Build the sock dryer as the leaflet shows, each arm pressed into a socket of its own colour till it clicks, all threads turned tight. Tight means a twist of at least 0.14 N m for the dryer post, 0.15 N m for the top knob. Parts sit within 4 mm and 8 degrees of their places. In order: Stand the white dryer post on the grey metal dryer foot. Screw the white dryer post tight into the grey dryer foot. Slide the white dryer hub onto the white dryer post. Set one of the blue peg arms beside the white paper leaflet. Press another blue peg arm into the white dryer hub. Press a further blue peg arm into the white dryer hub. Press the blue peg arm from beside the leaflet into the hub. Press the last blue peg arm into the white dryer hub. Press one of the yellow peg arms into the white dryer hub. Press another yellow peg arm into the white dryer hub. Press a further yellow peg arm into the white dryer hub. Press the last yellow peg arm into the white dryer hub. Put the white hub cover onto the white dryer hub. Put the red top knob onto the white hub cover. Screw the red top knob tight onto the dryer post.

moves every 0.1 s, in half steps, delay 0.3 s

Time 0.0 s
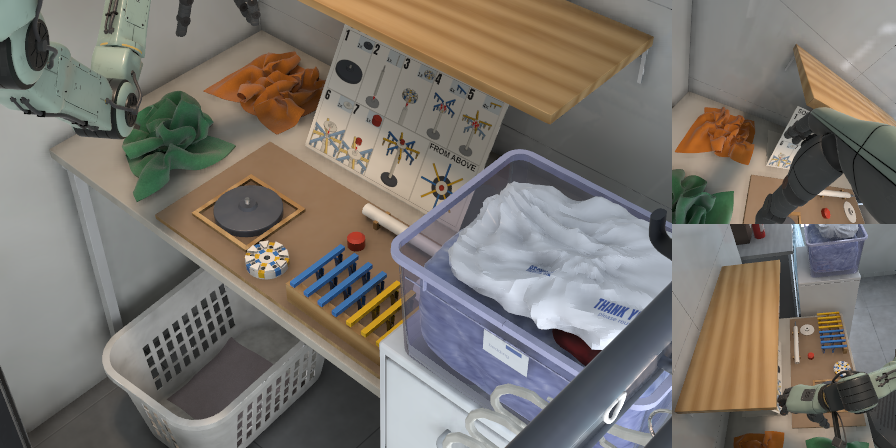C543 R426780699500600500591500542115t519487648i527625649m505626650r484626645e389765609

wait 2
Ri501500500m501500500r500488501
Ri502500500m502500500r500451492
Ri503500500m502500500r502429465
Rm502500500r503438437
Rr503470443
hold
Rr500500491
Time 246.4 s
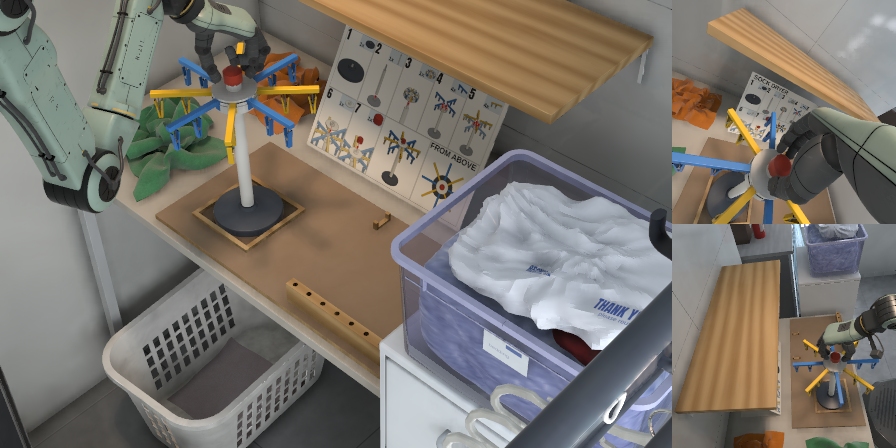C543 R440771644499600499589501547040t520526649i530586650m509586650r487548580e388766565

R502498500502418500500t500503500i500498500m500498500
R502500500502418500500t500505500i500495500m500495500
R500500500500416502500t499505500
R500498500500412502500t499505500i500495500m500495500
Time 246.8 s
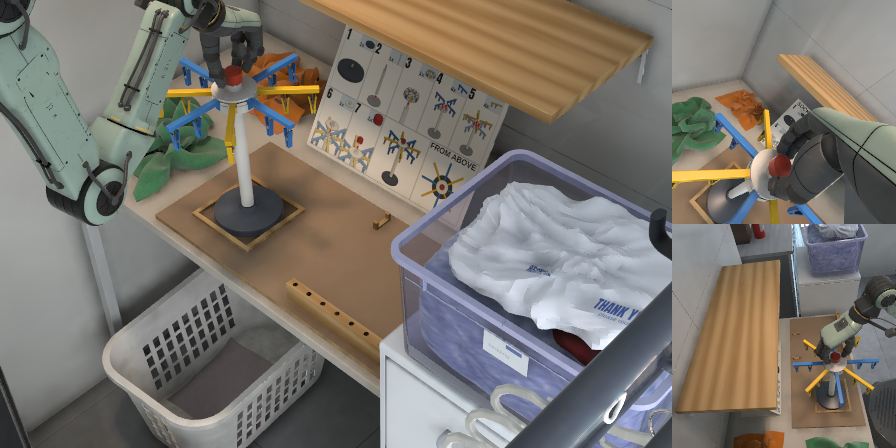C543 R440771644500600499545500589040t520526649i530586650m509586650r487548580e390767559

R502498500500412502500t499499500i500495500m500495500
R502500502500430502500i500495500m500499500
R502500502500456502500i500495500
R502498500500494502500t500509498i500498499m499497499r500500499
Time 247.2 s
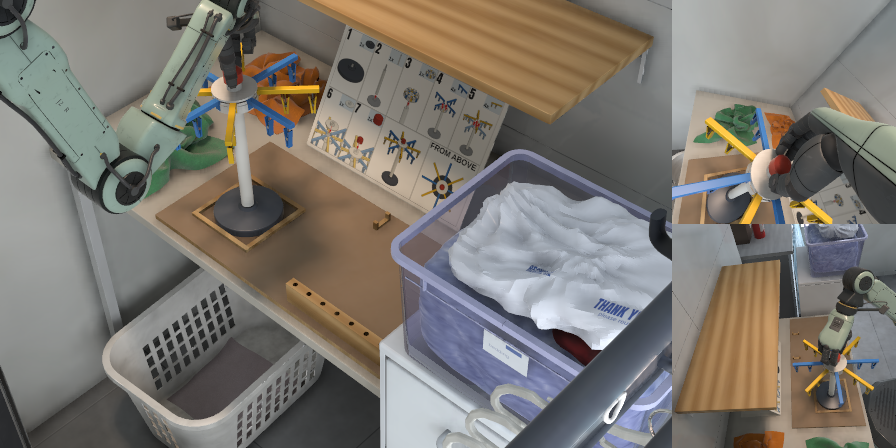C543 R439771643500600500481500598031t520531649i531580650m509581650r487548580e400764564

R500498498500528500500t501517496i499496498m499493498r500500497
R498500498500560500500t501515497m500494498r500500496
R498500500500582500500t502515497i499494498
R500498500500588498500t502516496i499492498m500493497r500500497
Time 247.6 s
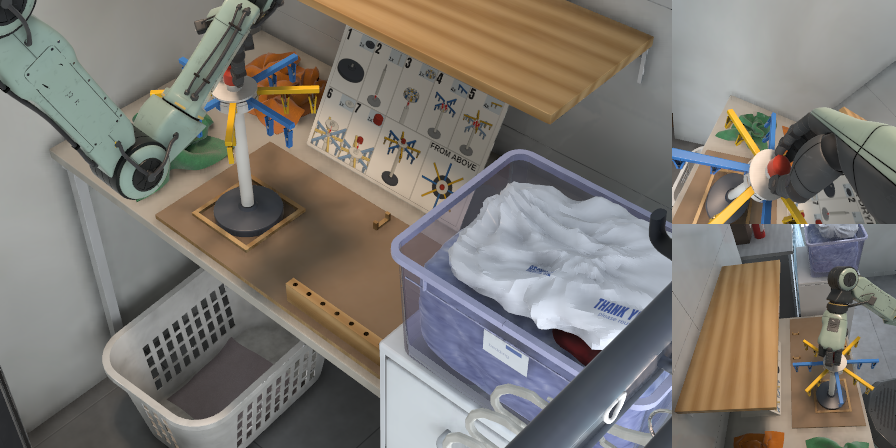C543 R440771644500600500461500592030t520530649i531578650m508579650r487548579e406761569

R500498502500586498500t502518496i499491498r500500497
R498498502500584500500t503519495i498490498m499491497r500500497
R500498500500584498500r500501497
R500498500500582498500r500501497
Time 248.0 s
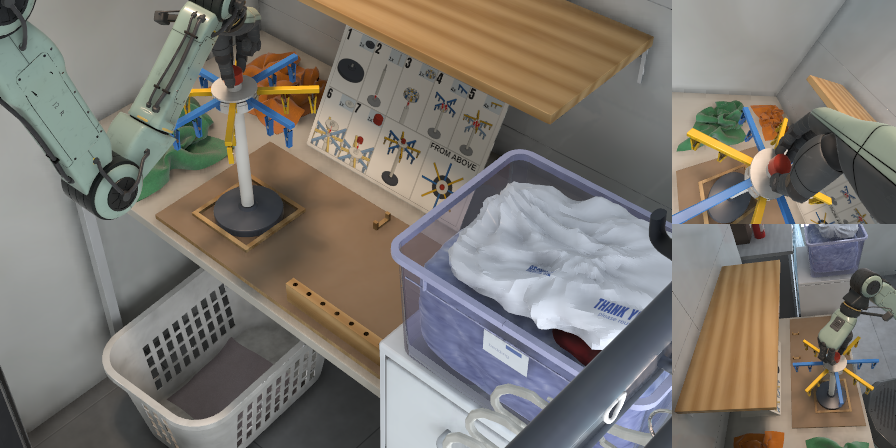C543 R440771643500600499520501598027t519532648i531578650m508579650r487548575e396765562

R498498500500580498500i499491497r500501497
R500498502500582498500
R500498502500586498500r500501497
R500498500500580500500t502512497i499494498m500495498r500501499
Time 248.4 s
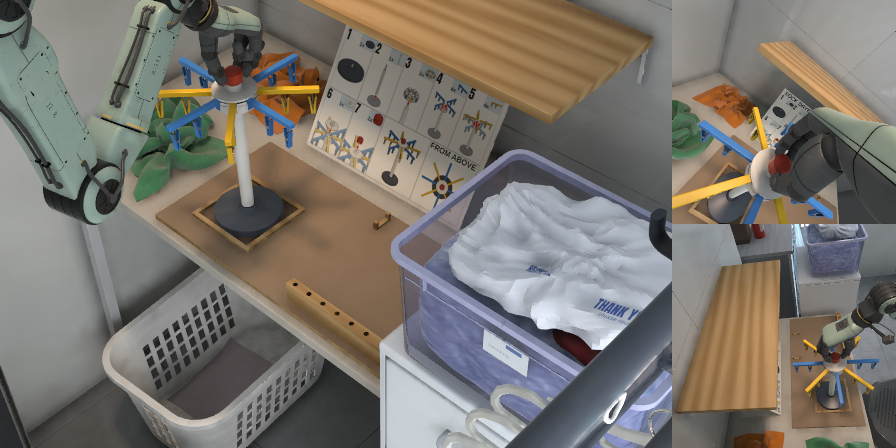C543 R440771643499600500574501568027t519532649i530578650m508578650r487549571e389767560

R500498502498558500500t500502500i500499500m500499500r500500501
R500498502498536500500t500499500i500501500m500501500
hold
Rt501500500i499501500m500501500
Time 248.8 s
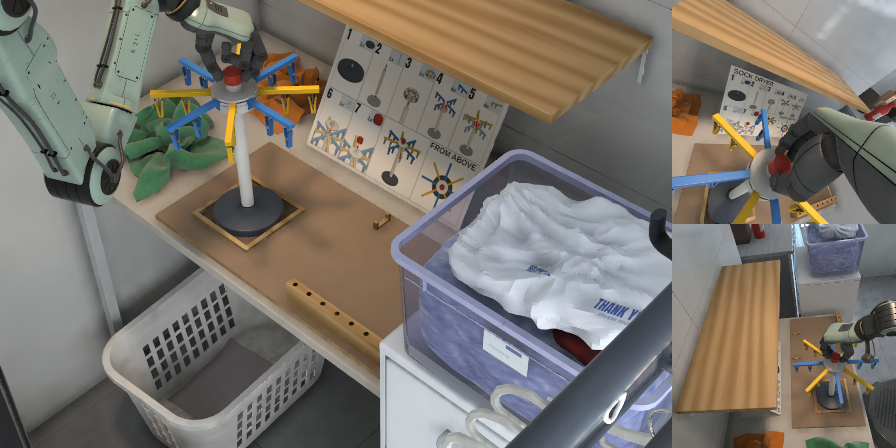C543 R440771644499600501599500514027t519532649i531578650m508578650r487550568e388765568

Rt501500500i499501500
Rt501496500i500504500m500504500
Rt501495500i500508500m500506500r500499504
Ri500506500m500506500r500499506
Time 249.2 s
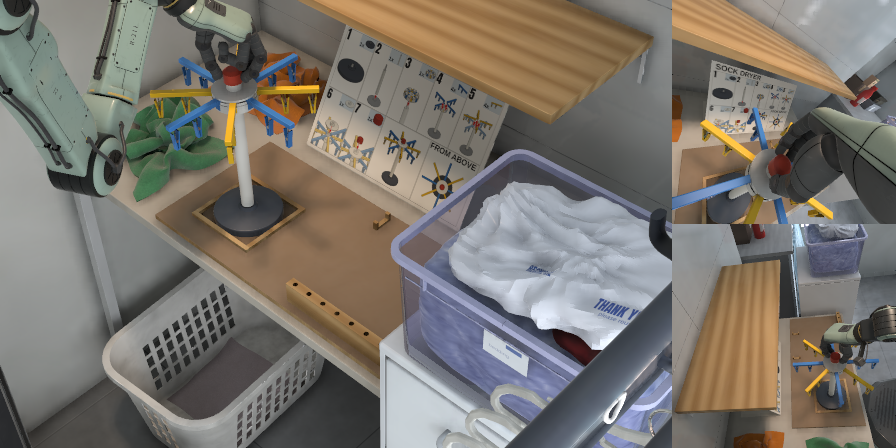C543 R440771644500600500600500504031t519530649i531580650m508580650r487550570e388764572

Rt500499500i500503500m500503500r500499507
R500500498500494500500t500501500r500500505
R500500498500478500500i500499500r500500504
R500500500500458500500
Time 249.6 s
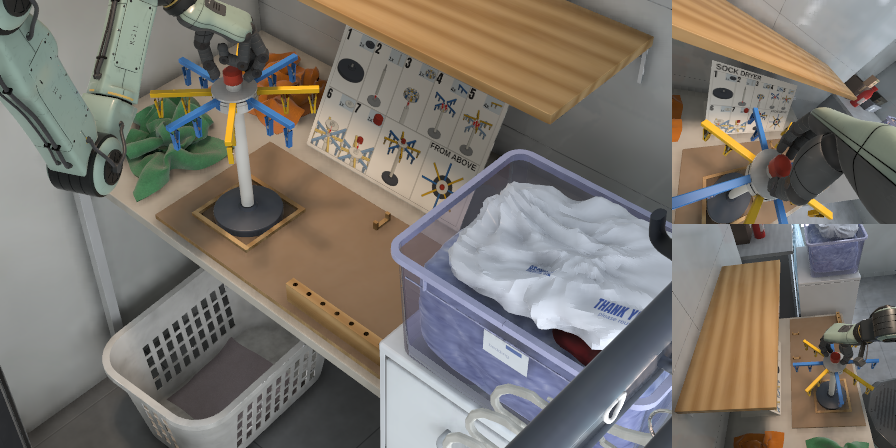C543 R440771644500600500600500504042t520525649i530587650m508586650r487549575e388764572

R500500500500434500500
R500500498500420500500
R500498498502418500500
R500498500502420500500
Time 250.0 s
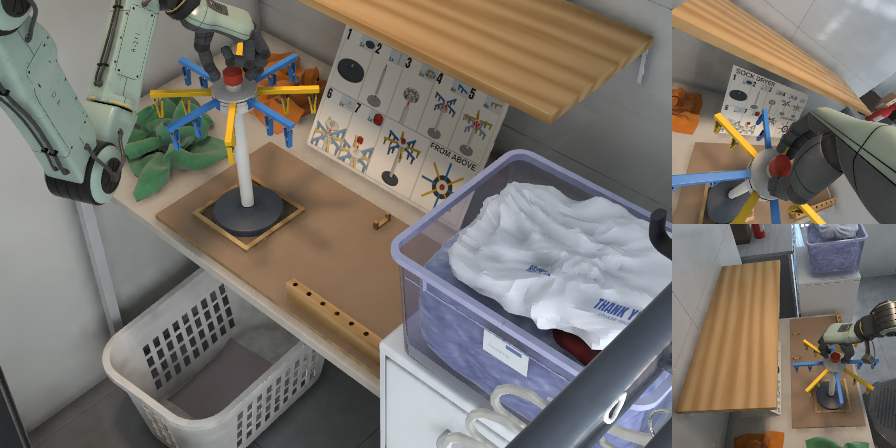C543 R440771644499600499596501528041t520526649i531586650m508586650r487549579e388765568

R500500500502420500500
R500500500502418500500t499502500i500498500m500499500
R502500500502416502500t499505500i500495500m500495500
R502500500500416502500t500505500i500494500
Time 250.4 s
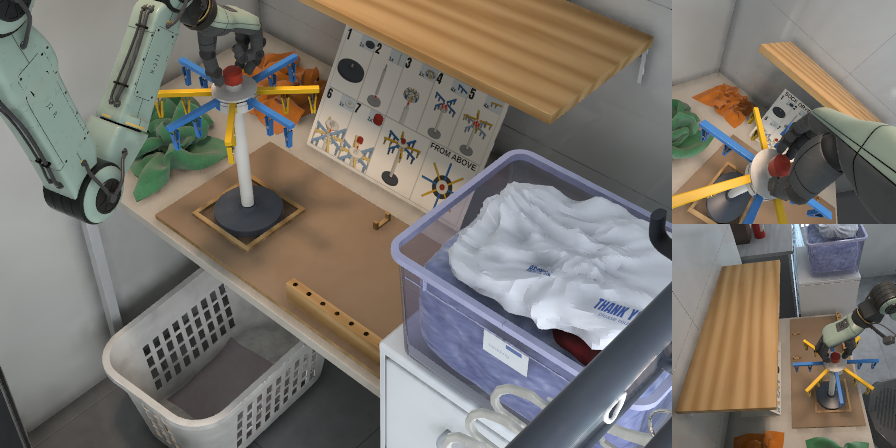C543 R440771644500600499562501578041t520526649i531586650m508586650r487549580e389767560

R502500500500414502500t500505500i500494500m501495500
R500500500500412502500t500500499i500494500m501495500
R502498500502424502500t500499500i500494500m500495500
R502498502502448502500t500502500i500499500m500499500
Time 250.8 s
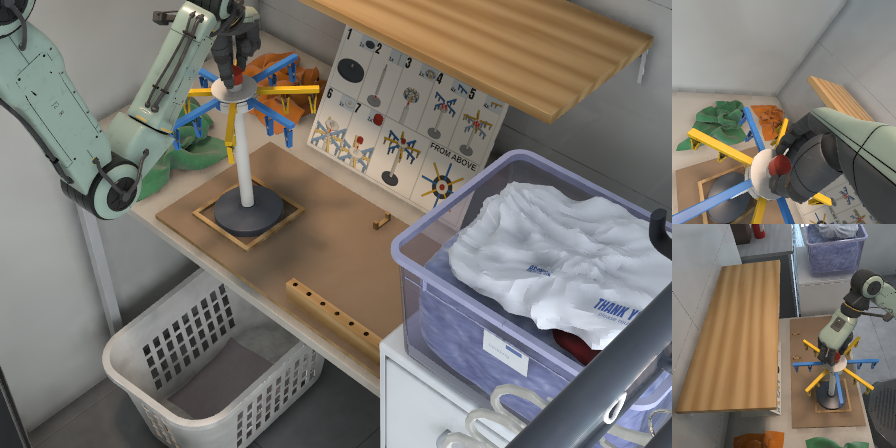C543 R440771643501600499503501600032t520530649i531581650m508582650r487549580e396765562

R502498500500482502500t500511498i500497498m500498498r500500499
R500498498498516500500t501519496i499494498m500494497r500500496
R498500498500550500500t501522494i499491497m499492496
R498498500500578500500t501517496m499493498r500500496
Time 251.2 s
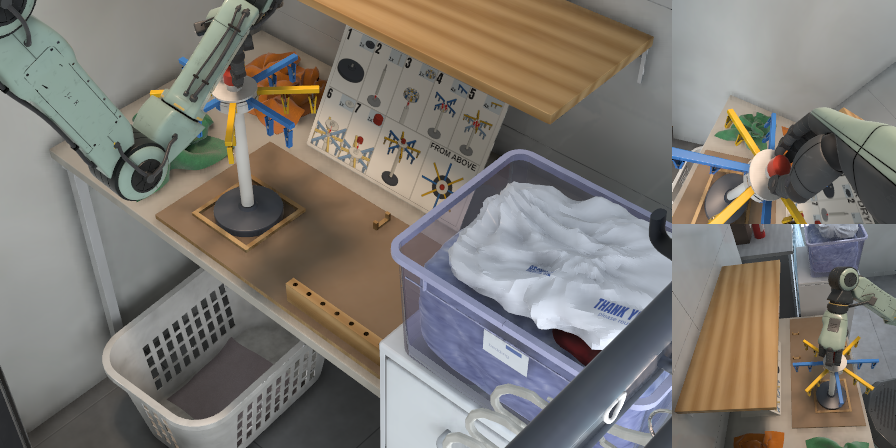C543 R440771644500600500457500590030t520529649i531578651m508579650r487549580e406762568

R498498502500588500500t501515497i499492498r500500497
R498498502500586500500t502516496i498491498m500493498r500500497
R500498500500584498500t503520495i498490497m500491497r500500497
R500498500500584498500r500501497
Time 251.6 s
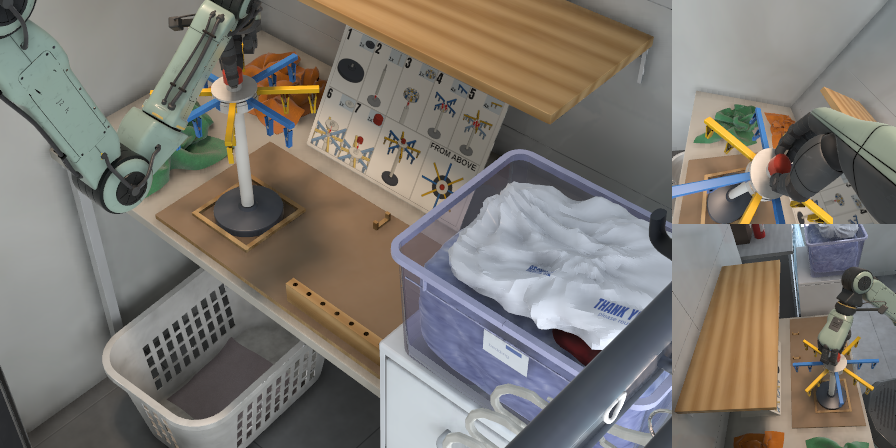C543 R440771643499600499498501600027t519532649i531578650m508579649r487549575e400764564

R500498500500582498500r500501497
R500498500500582498500m500492497r500501497
R500498502500582498500
R500498502500584498500r500501498
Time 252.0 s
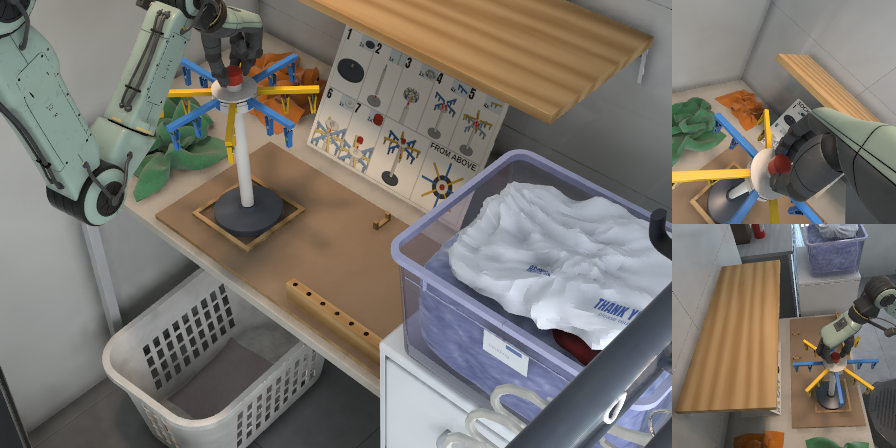C543 R440771643499600500558501581027t519532649i531578650m508578650r487549571e390767559

R500498500500584500500t502515496i499492498m500494498
R500498502498566500500t501505499i500497499m500498499r500500501
R500498502498544498500t500499500i500501500m500501500
R500498500498522498500
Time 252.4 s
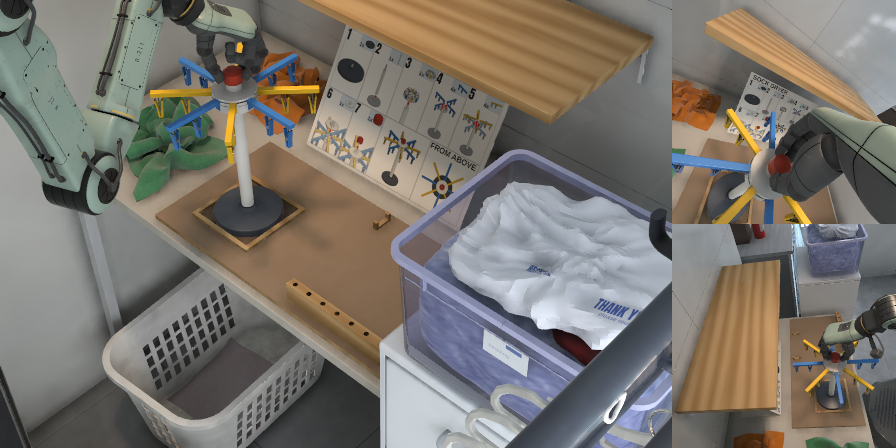C543 R440772643499600501595500531027t519532649i531578650m508578650r487550568e387766564

Ri500501500m500501500
Rt501500500i500501500
Rt501498500i500503500m500503500
Rt501495500i499507500m500506500r500499503
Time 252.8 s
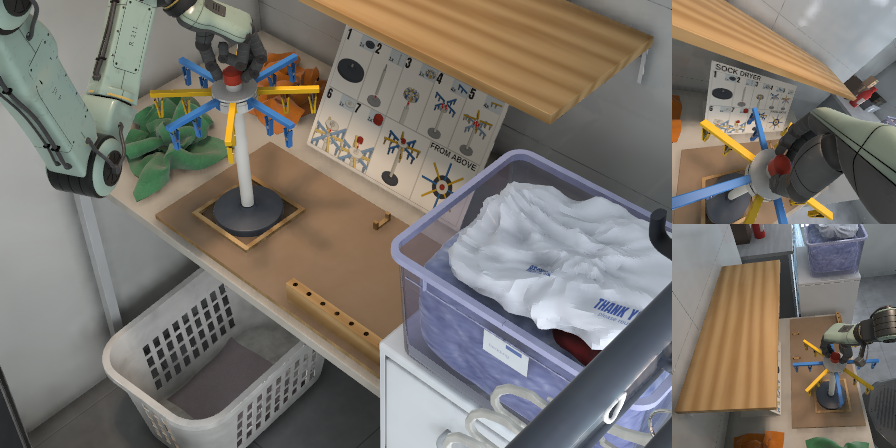C543 R440771644500600500600500504031t519530649i531579650m508580650r487550570e388764571

Rt501495500r500499506
Rt500498500i500504500m500503500r500499507
R500500500500498500500r500499506
R500500500500482502500t500501500i500499500r500499504
R500500500500462502500t500501500
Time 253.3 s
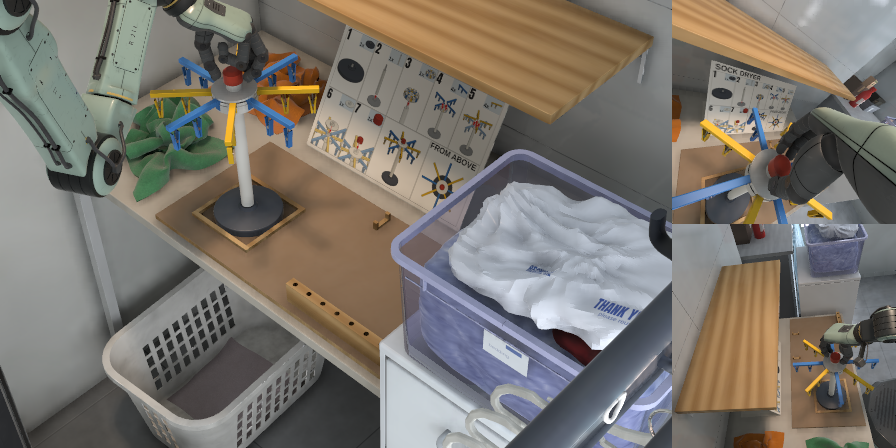C543 R440771644500600500600500504040t520526649i530585650m508585650r487549572e388764572

R500500498502440500500
R500500498502424500500r500500501
R500500498502418500500
R500498500502418500500
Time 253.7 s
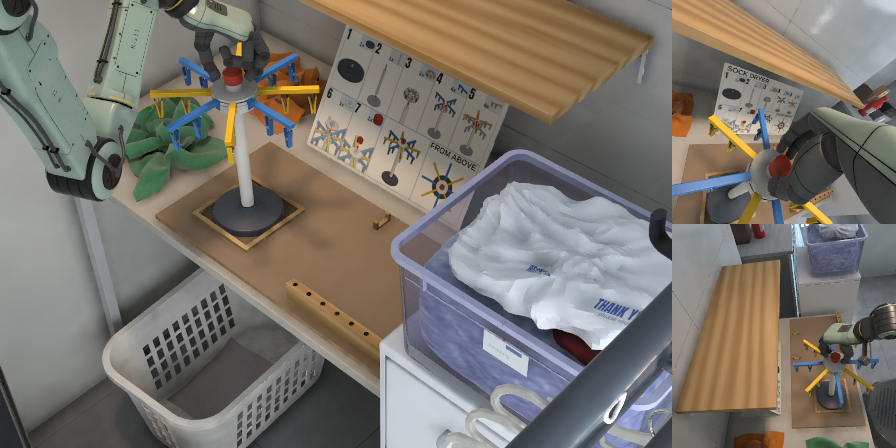C543 R440771644500600499598501518041t520526649i530586650m508586650r487548579e388765569

R500498500502420500500
R500500500500422500500
R500500500500420500500t500504500i500496500m500497500
R502500500502418502500t500506500i500494500m500495500
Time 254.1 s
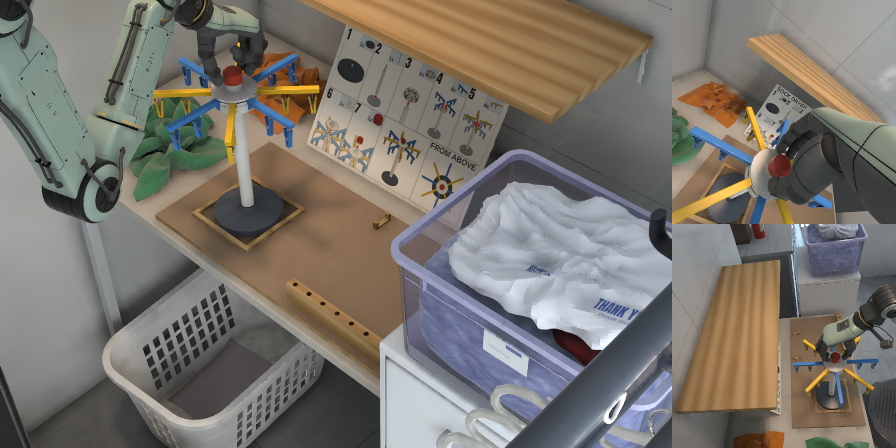C543 R440771643500600500571500571040t520526649i530585650m508586650r487548580e389767560

R502500500502416502500m500495500
R502500500500410502500t499502500i500494500m500495500
R502500500500414502500t499500500i500494500m500495500
R502500500500436502500t499502500i500499500m500499500
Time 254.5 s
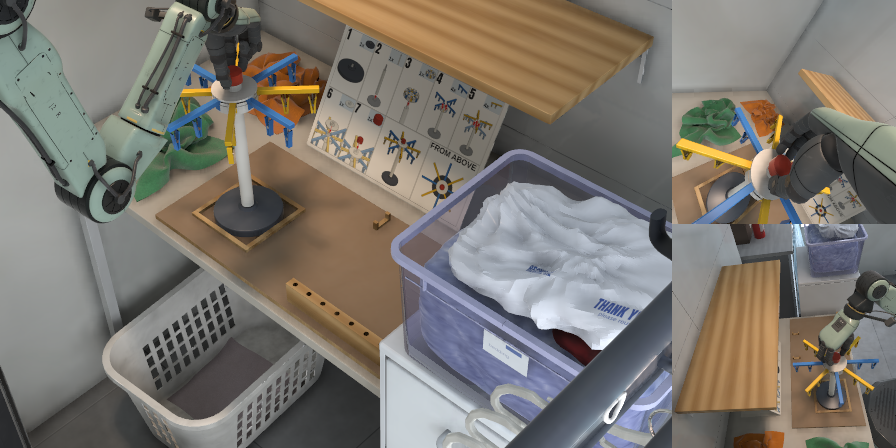C543 R440771644500600500509500600033t520530649i530581650m508582650r487548580e397765562

R500500500500468502500t500511498i500497499m500497499r500501499
R500500500500504500500t501518495i499494497m499495497r500500496
R500498498498538500500t501522494i499490497m499493497
R498498500498568500500r500500496
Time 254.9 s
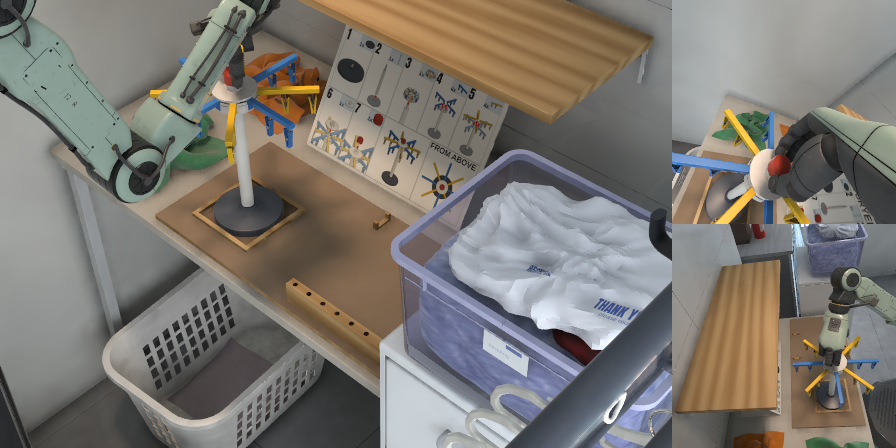C543 R440771644500600500456500590030t520529649i531578651m508579650r487548580e406761569

R498498502500586500500t502520495i498488497m500491497r500500497
R498498500500588500500r500500497
R498498500500586498500t504520494r500500497
R500498502500582498500m500492497r500501497
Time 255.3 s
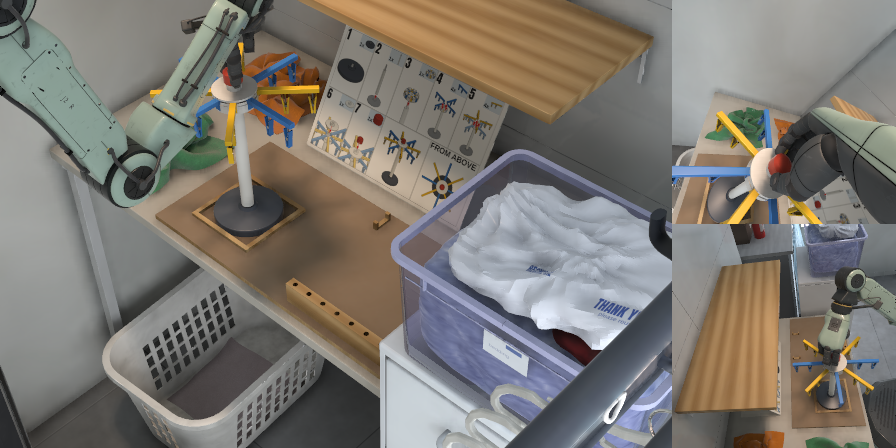C543 R440772643500600499482501598027t519532649i531578650m508578649r487548576e401764565

R500498500500580498500
R500498500500580498500r500501497
R500498502498580498500
R500498502498584500500
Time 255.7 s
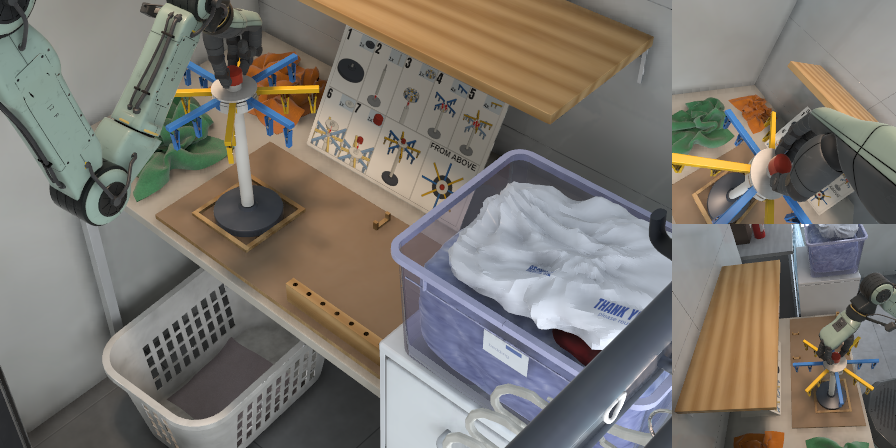C543 R440772643499600500545500589027t519532649i531578650m508578649r487549572e391767559

R500498502498588500500t503520495r500501498
R498496502498576500500t502510498i499494499m500496499r500501499
R498496502498554500500t500501500i500500501m500500501r500500501
R500496500498532500500t500499500i500501500m500501500
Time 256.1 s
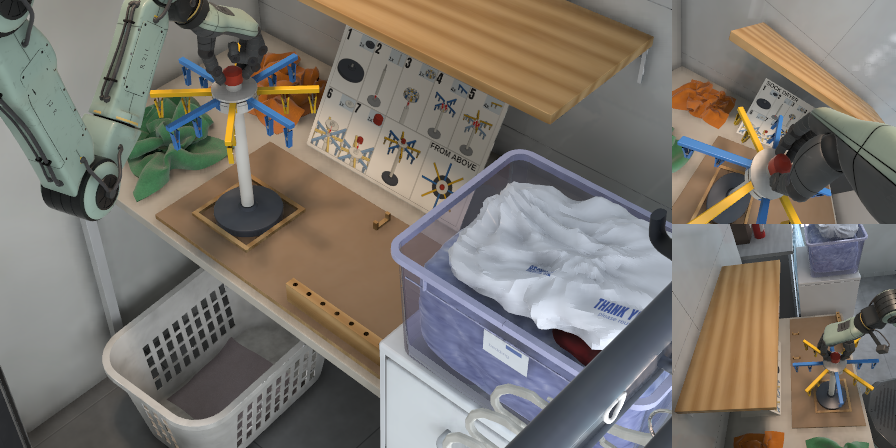C543 R440772643500600500589500546027t520532649i531578650m508578649r487550569e388766563

R500498500500514500500
Rt501500499i500501499m500501499
Rt501500499
Rt501496500i500506500m500505500
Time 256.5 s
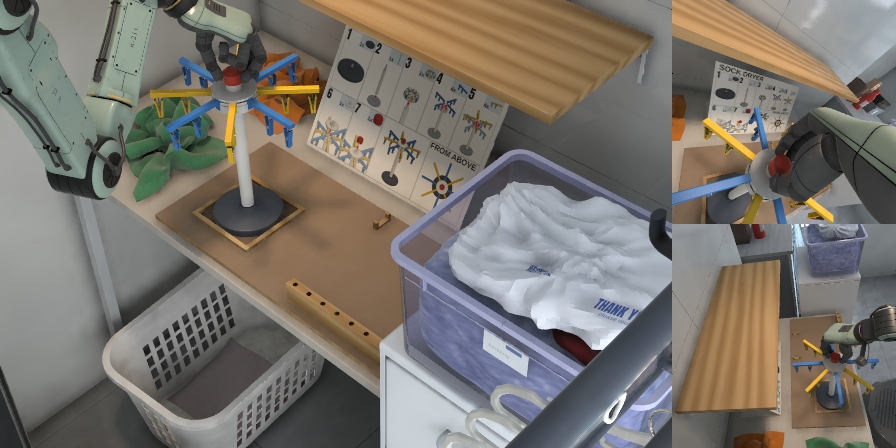C543 R440771643500600500600500505030t519530649i531579651m508579650r487550569e388764571

R500500500498500500500t501495500i500506500m500506500r500499505
Rt500496500r500499507
Rt500499500m500502500r500499507
R500500500500490500500r500500505
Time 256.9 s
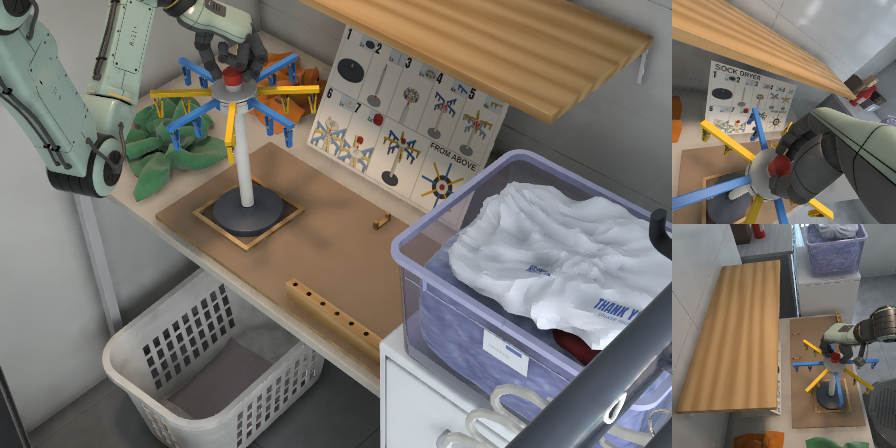C543 R440771644500600500600500503038t520527649i531584650m508584650r487550570e388764572

R500500500500472500500t500501500r500500503
R500500498500452500500r500500502
R500498498500430500500
R500500498502418500500r500500501
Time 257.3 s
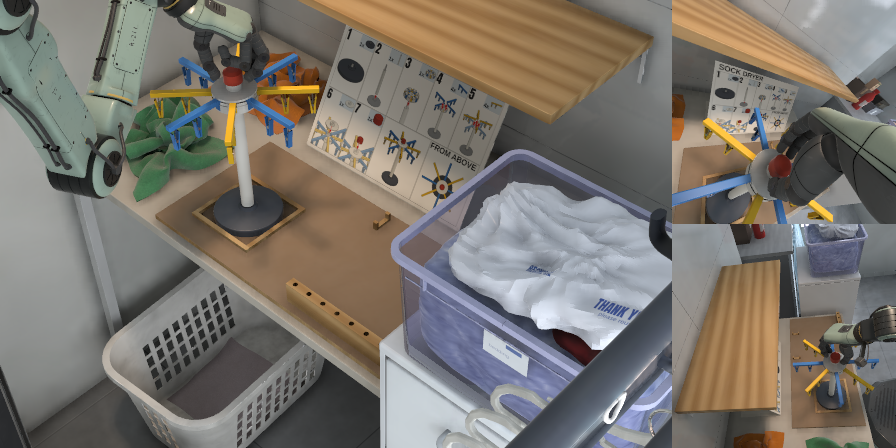C543 R440771644500600500600500509041t520526648i531586650m508586650r487549578e388764571

R500500498502418502500
R500498500502420500500
R500500502502420500500
R500500500502420502500i500498500m500499500
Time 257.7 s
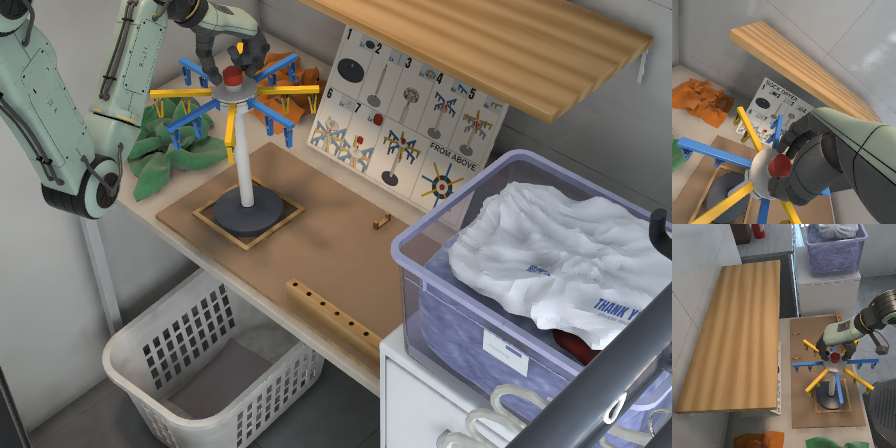C543 R440772643500600499581500559041t520526648i531586650m508586650r487549579e388766562

R502500500500420502500t500504500i500495500m500495500
R502500500500418500500i500495500
R502498500502412500500t500504500i500495500m500495500
R500500500500410502500t499503500i500495500m500495500
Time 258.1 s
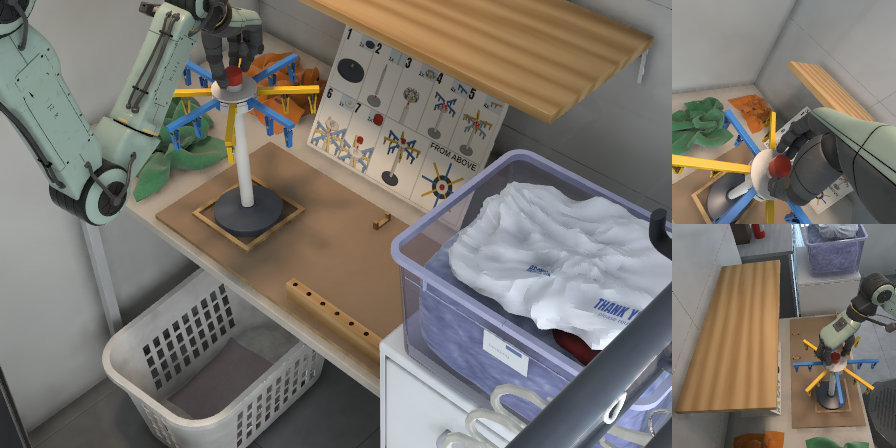C543 R440771644500600500532500595040t520526648i531585650m508585650r487549580e392766560

R500500500500426502500t499498500i500495500m500495500
R502498500500450502500i500494500m500501500
R500498500500486502500t500505499i499498499m500499499
R500500498500520502500t501514498i499495498m500496498r500500497
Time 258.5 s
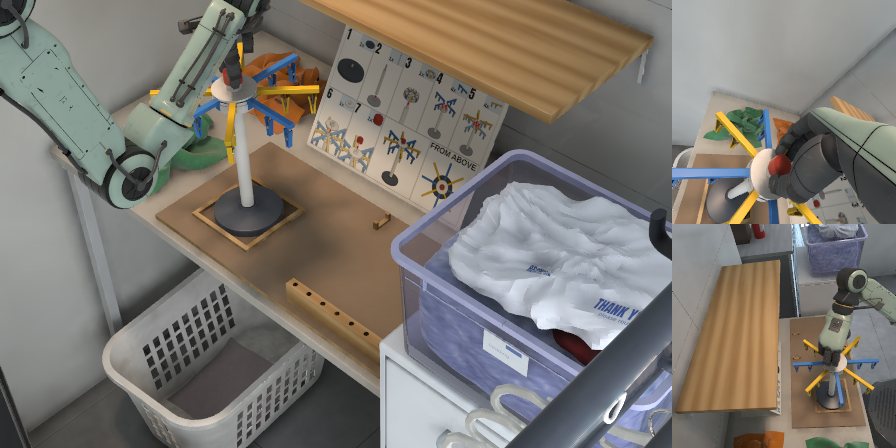C543 R440772644501600500468500595031t520529649i531579650m508579650r487549580e402763566

R500500498500552500500t501514497i499495498m500494498r500500496
R498498498500578500500t501508499i499495499m500496499
R498498500500586500500t501509498i499493498m499495498r500500497
R498500500500586500500t502511498m499494498r500500497
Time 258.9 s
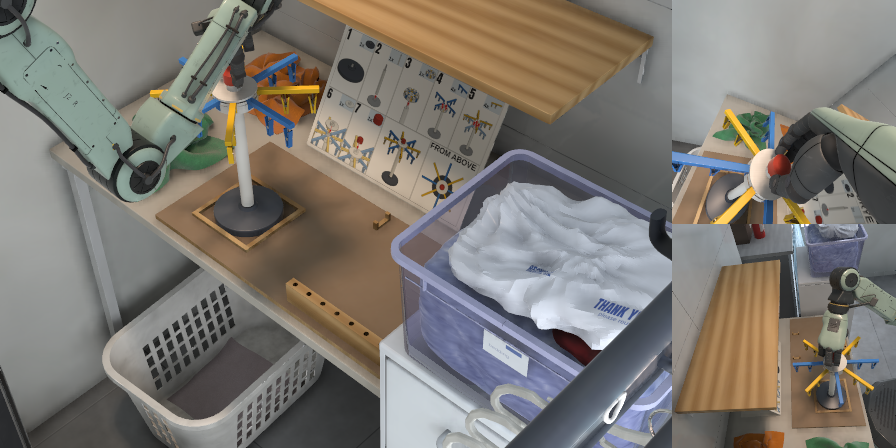C543 R440772644500600500467500594029t519531648i531578650m508579649r487549578e405762568

R500500500500584498500t502515496i499491497m499493497r500500497
R500498500500582498500t503517496m500492498r500500497
R498498500500580498500t503518496i498491498r500501497
R498498500498580498500t503517496r500501497
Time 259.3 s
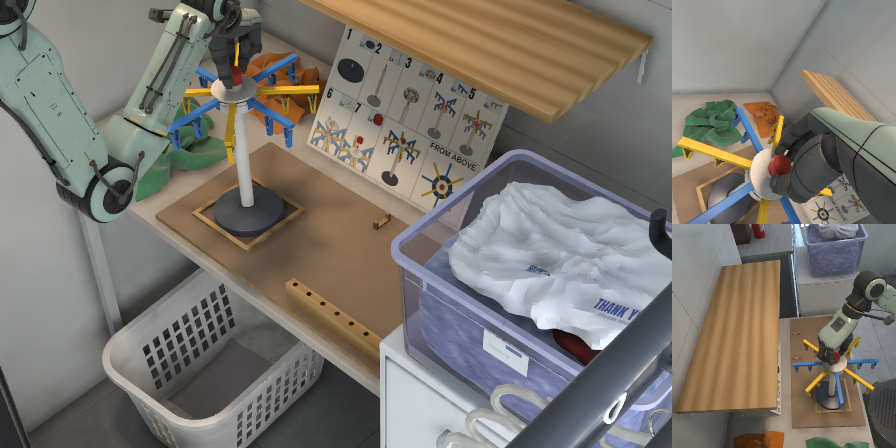C543 R440772644499600500530500596028t519531648i531578650m508578649r487549574e394766560

R500498500498580500500m500492497r500501497
R500500502500582500500
R500500502500584500500t502514496i499491497m500493497r500501498
R498498502498568500500t501506499i500497499m500497499r500501500
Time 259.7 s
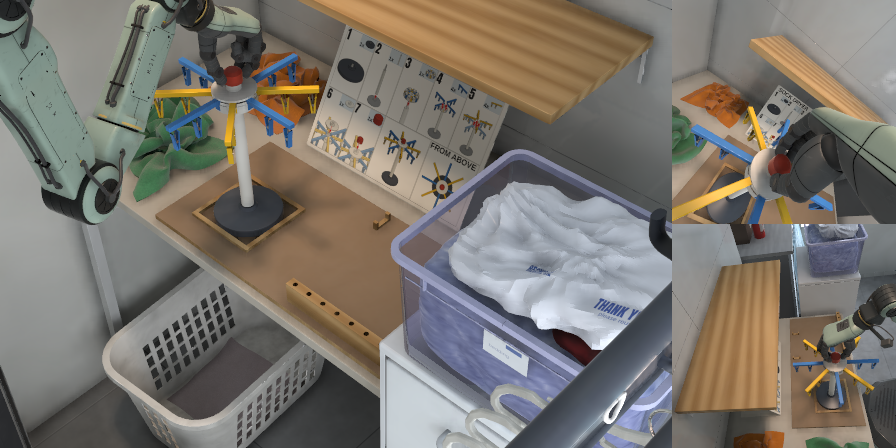C543 R440772643500600500579500561027t519532648i531578650m508578650r487550570e388767560

R498498502498548500500t499500500i500501500m500501500r500500501
R500498500498526500500t500499500
R498498500i499501500m500501500r500499501
Rt501499500i500501500m500501500
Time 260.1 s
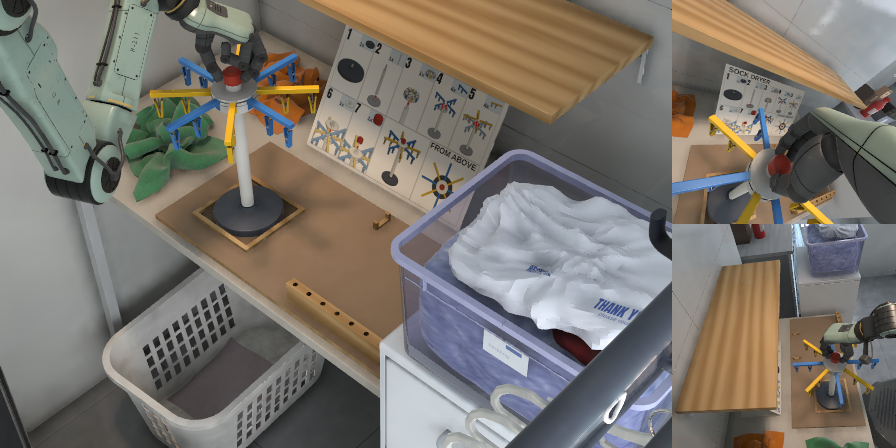C543 R440772644500600501599500511028t519531648i531578650m508578649r487551568e388765569

Rt501498500i500503500m500502500
Rt501496500i500507500m500506500r500499502
Rm500507500r500499506
Rt500499500i500504500m500504500r500499507
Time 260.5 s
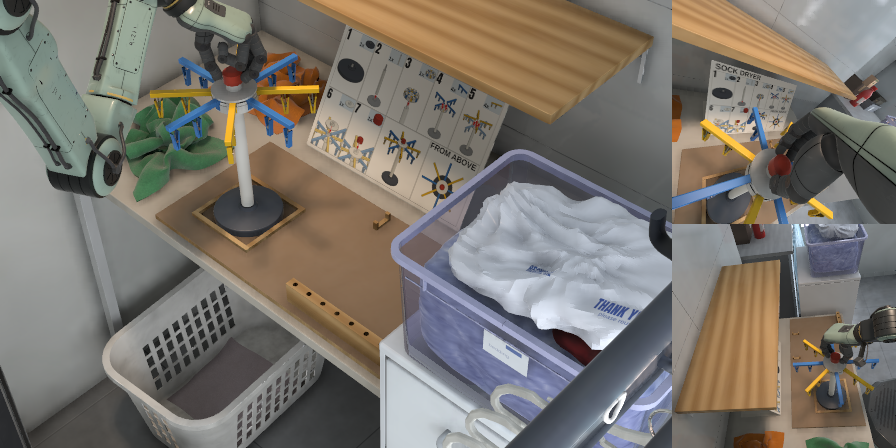C543 R440771643500600500600500504032t519529648i531580650m508581650r487550570e388764571

Ri500500499r500500507
R500500500500486500500i500499500m500499500
R500500500500466500500
R502500498500444500500r500500501
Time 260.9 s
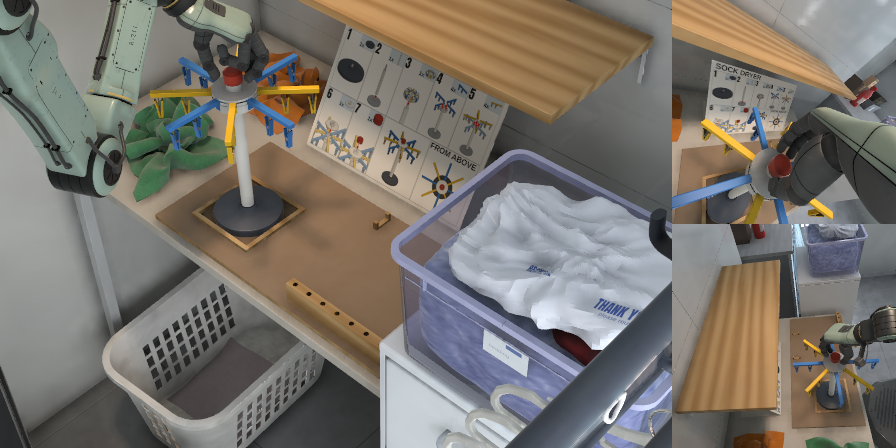C543 R440771644500600500600500504042t519526648i531587650m508587650r487548576e388764572

R502500498502426500500
R500500498502418500500
R500498500502418500500r500500501
R500498500502420500500
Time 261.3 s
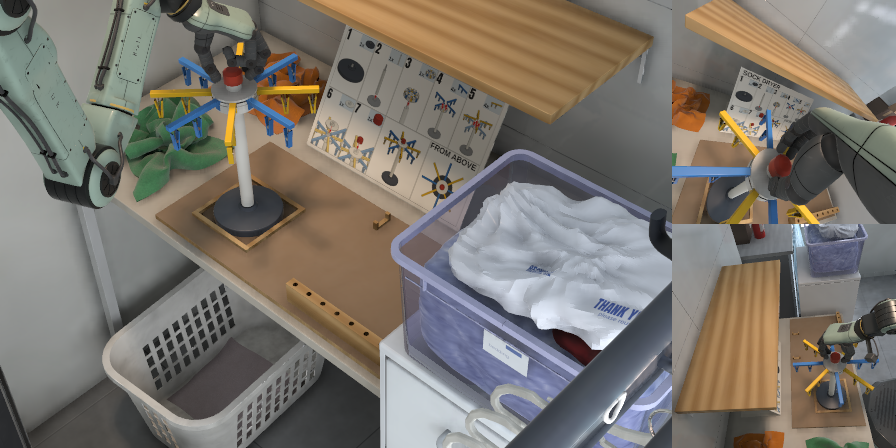C543 R440772644500600499594501535040t519527649i531586650m508586650r487549579e388765567

R500500500502420500500
R500500500500420500500t500502500i500496500m500498500
R502500500500418500500t500505500i500494500m500495500
R502500500500416502500i500494500
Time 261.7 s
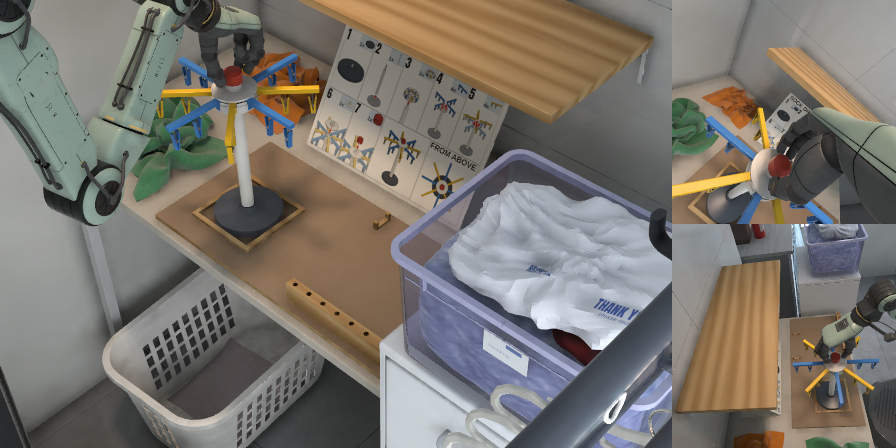C543 R440772643500600500555500583040t519527649i531586650m508586650r487549580e389767559

R502500500500414502500t500504500i500494500m500495500
R502500500500414502500t500499500i500494500m500495500
R502498500502432502500i500493500m501500500
R500498500500458502500t500507499i499497499m500498499r500500499
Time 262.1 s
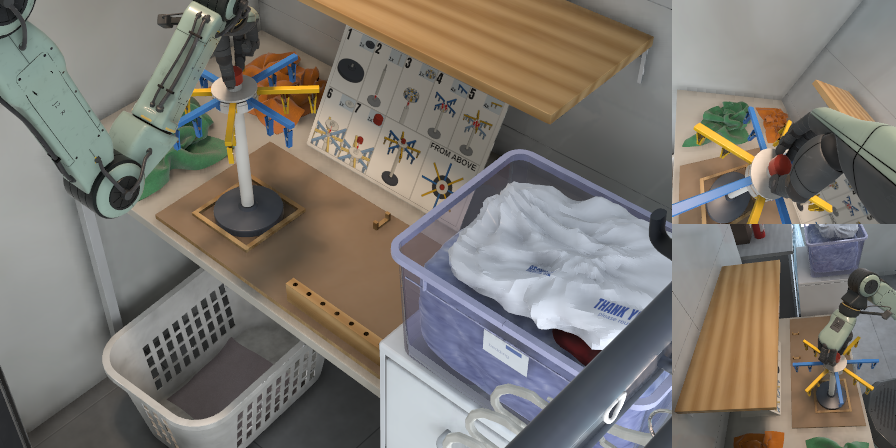C543 R440772643501600499495501600032t520530649i531580650m508581650r487549580e397765562

R500500500498496502500t501516497i499494498m500496498r500500496
R500500500500532502500t501519496i498493497m499493498
R498498500500562500500r500500496
R498498500500580500500t501520495i498489497m500492498r500500497
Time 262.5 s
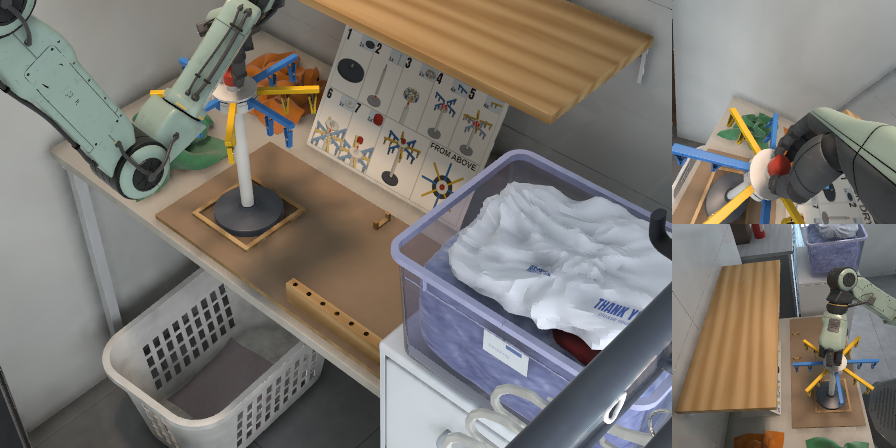C543 R440772644500600500455500589030t520530649i531577651m508579649r487549579e406761569

R498500500500586500500t502520495i499489497m500491497r500500497
R500500500500586498500r500500497
R500498500500584498500r500500497
R498498500500582498500r500501497
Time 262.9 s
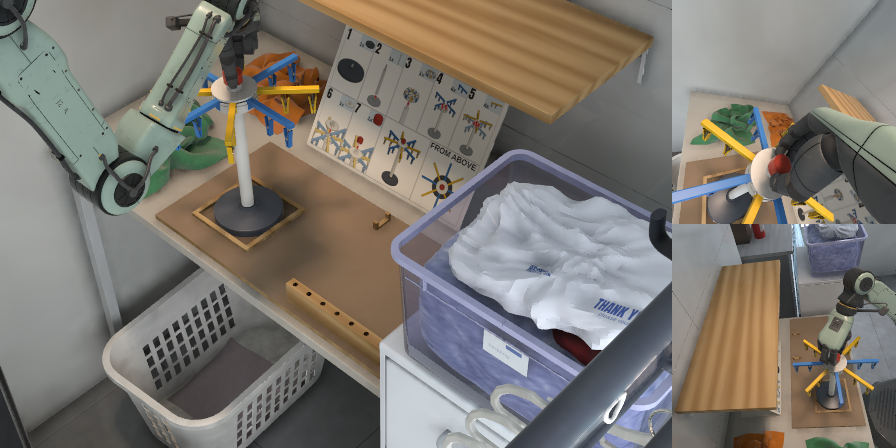C543 R440772643499600500502500600027t519532649i530577650m508579649r487549574e399764563

R500500500500580500500
R500498500500580500500r500501497
R500498502498582498500
R500498502498584498500
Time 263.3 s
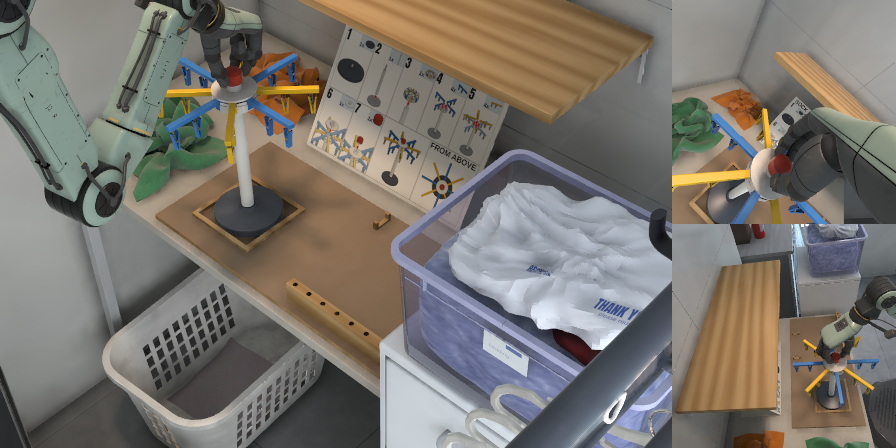C543 R440772643500600500561500579027t519532649i531577650m508578649r487549571e390767559

R498498500500580500500t502514497i499493498m500494498r500501499
R498498500500562500500t501504499i500498499m500498499r500500501
R500498502498540500500t500499500i500501500m500501500
R500498500498520500500
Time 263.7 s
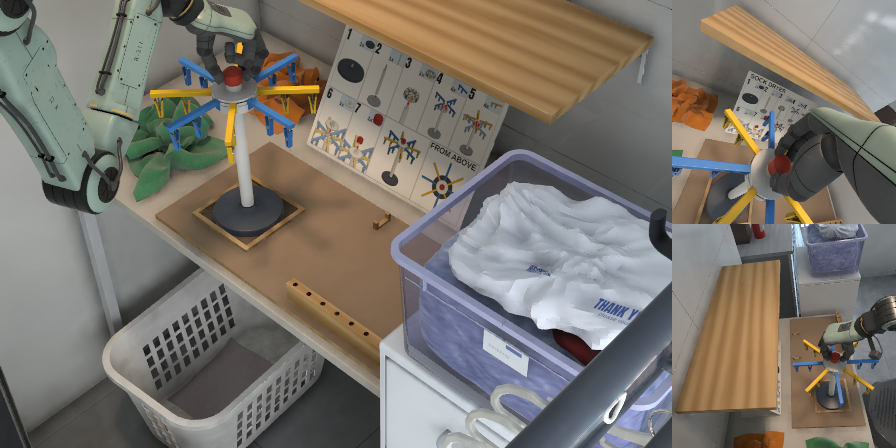C543 R440772643500600500596500529027t519532649i531577650m508578649r487550568e387766564

Rt500499500i500501500m500501500
Ri500501500
Rt501497500i500503500m500503500
Rt501495500i499508500m500506500r500499503
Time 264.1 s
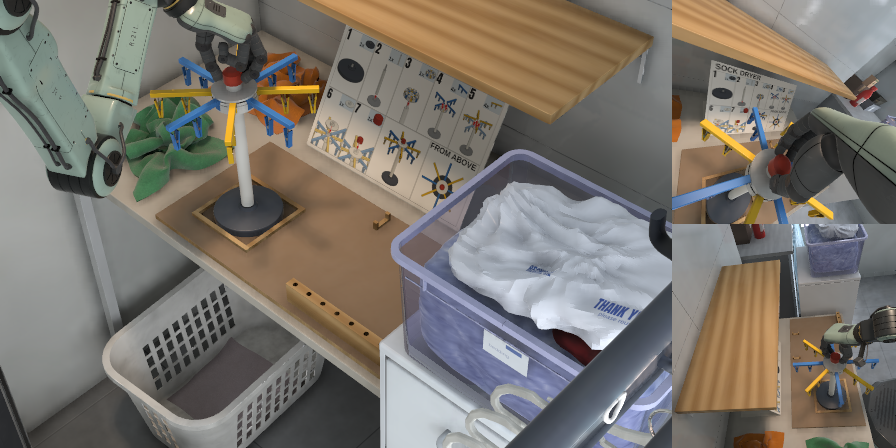C543 R440772643500600500600500503031t519530649i532579650m508580650r487550569e388764571

Ri499507500r500499506
Rt500499500i499504500m500503500r500499507
R500500500500496500500r500499507
R500500500500480500500
R500500500500460500500
